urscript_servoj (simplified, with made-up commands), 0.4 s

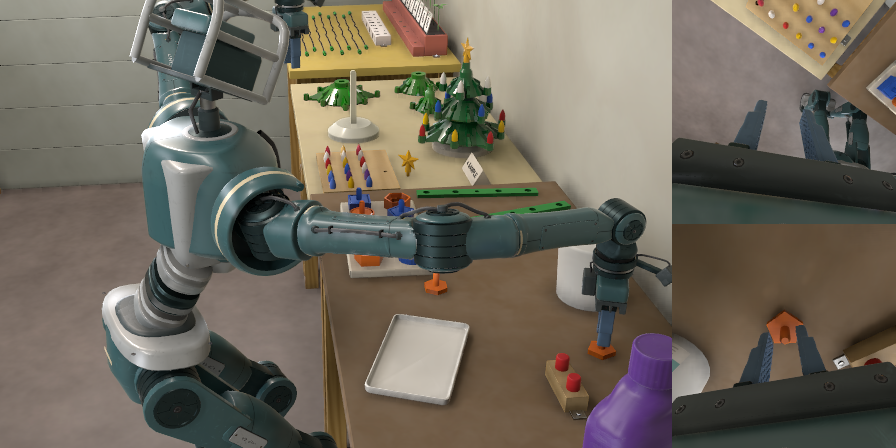R joints 108 58 -118 55 -75 86 -145, 521 -531 39, 0 0 -100, -65 -76 0, 29. L joints -9 125 27 84 124 -107 10, 379 443 282, -1 0 -100, 0 -100 0, 40. Torso joints 259. Base. Camera -409 -1443 862, 39 81 -45, 90 -44 -1
right: servoj([1.8931, 1.0051, -2.0545, 0.9552, -1.3110, 1.5009, -2.5377])
right: rq_move(189)
left: servoj([-0.1604, 2.1870, 0.4675, 1.4614, 2.1716, -1.8625, 0.1786])
left: rq_move(162)
set_torso([0.259])
set_base([0.000, 0.000, 0.0000])

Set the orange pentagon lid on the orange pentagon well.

right: servoj([1.8675, 1.0105, -2.0530, 0.9630, -1.3115, 1.4742, -2.5351])
